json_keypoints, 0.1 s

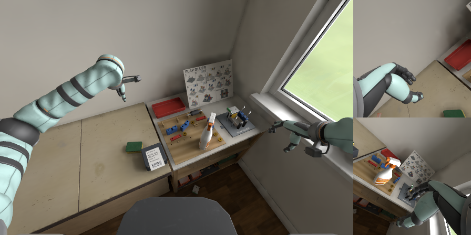R 330 -363 1070, 0 0 -100, 99 17 0, 64, tips 12 1 104, 18 78 105, 3 77 105. L 540 238 1090, 0 0 -100, -87 -50 0, 30, tips 13 -18 105, 17 -61 105, 3 -61 105. Base. Head 0 48. Camera 87 0 1480, 64 0 -76, 0 -100 0
{"right": {"points": [329.9, -362.3, 1189.5, 289.0, -369.8, 1069.4, 371.6, -355.3, 1069.7], "thumb": [12.4, 1.1, 104.3], "index": [18.0, 77.8, 105.5], "middle": [3.0, 77.1, 105.2]}, "left": {"points": [540.2, 237.8, 1209.6, 518.4, 225.5, 1089.6, 561.6, 250.2, 1089.5], "thumb": [12.5, -18.3, 104.9], "index": [17.4, -60.9, 105.0], "middle": [3.3, -60.5, 105.0]}, "base": [0.0, 0.0, 0.000], "head": [0.000, 0.838]}

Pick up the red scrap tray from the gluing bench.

{"right": {"points": [329.5, -362.3, 1189.6, 288.8, -369.9, 1069.4, 371.2, -355.4, 1069.8], "thumb": [12.3, 1.4, 104.3], "middle": [3.0, 77.3, 105.3]}, "left": {"points": [540.0, 237.3, 1209.7, 518.2, 225.1, 1089.7, 561.4, 249.8, 1089.7], "thumb": [12.7, -18.3, 104.9], "index": [17.4, -61.0, 105.0], "middle": [3.3, -60.6, 104.9]}, "base": [2.0, 0.8, -0.089]}
